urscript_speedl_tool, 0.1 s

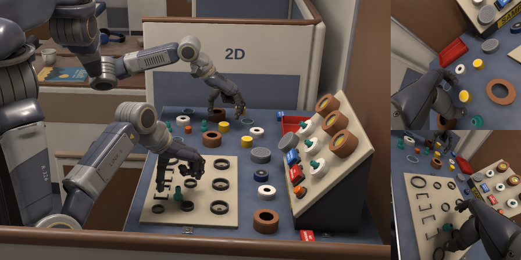R -40 633 968, 0 100 0, 81 0 59, 86, tips 15 -3 124, 23 97 126, 6 100 125, -10 40 66, -21 39 60. L 94 640 1365, 0 100 0, -100 0 7, 65, tips 15 -7 125, 24 -86 125, 6 -87 125, -10 -40 66, -21 -39 60. Base. Camera 699, 0 46 89, 100 0 0

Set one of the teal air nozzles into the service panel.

speedl(in_tool([-0.003, 0.001, 0.052, -0.05, -0.04, 0.01]), a=5) # right
rq_move(80) # right
set_thumb([0.001, 0.042, -0.002]) # right
set_index([-0.001, -0.032, 0.007]) # right
set_middle([0.000, -0.051, 0.000]) # right
set_ring([0.000, 0.000, 0.000]) # right
set_little([0.000, 0.000, 0.000]) # right
speedl(in_tool([0.000, 0.000, 0.000, 0.00, 0.00, 0.00]), a=5) # left
rq_move(83) # left
set_thumb([0.000, 0.000, 0.000]) # left
set_index([0.000, 0.000, 0.000]) # left
set_middle([0.000, 0.000, 0.000]) # left
set_ring([0.000, 0.000, 0.000]) # left
set_little([0.000, 0.000, 0.000]) # left
set_base([0.000, 0.000, 0.00])
